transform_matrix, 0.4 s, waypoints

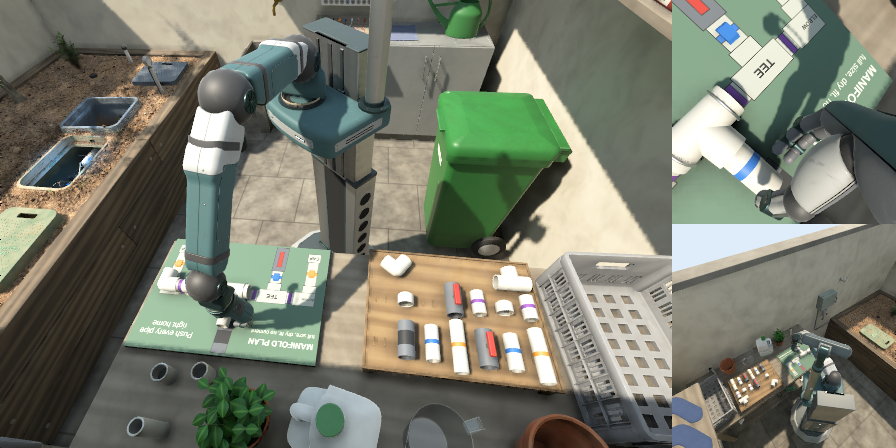R 564 270 946, 40 -45 -80, -53 60 -60, 42, tips 15 18 124, 24 75 125, 6 75 125. Base. Camera 537 697 1732, -39 -47 -79, -75 67 -2
matrix: -0.746 -0.532 0.401 0.564 -0.666 0.595 -0.449 0.270 0.001 -0.602 -0.799 0.946; gripper: 0.042; thumb: 0.015 0.018 0.124; index: 0.024 0.075 0.125; middle: 0.006 0.075 0.125
base: 0.000 0.000 0.000

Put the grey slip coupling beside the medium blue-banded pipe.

matrix: -0.746 -0.532 0.400 0.570 -0.666 0.594 -0.452 0.279 0.003 -0.604 -0.797 0.964; gripper: 0.041; thumb: 0.015 0.019 0.124
